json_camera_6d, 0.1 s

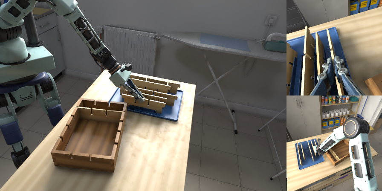R -13 14 1049, 62 72 30, -26 55 -79, 5. Base. Camera 699, 7 -81 -59
{"arm": {"position": [-0.013, 0.014, 1.049], "rotation": [0.737, -0.416, -0.533, -0.259, 0.555, -0.791], "gripper": 0.005}, "base": [0.000, 0.000, 0.000]}

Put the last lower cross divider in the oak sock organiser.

{"arm": {"position": [-0.013, 0.010, 1.046], "rotation": [0.737, -0.416, -0.533, -0.259, 0.555, -0.791], "gripper": 0.000}, "base": [0.000, 0.000, 0.000]}
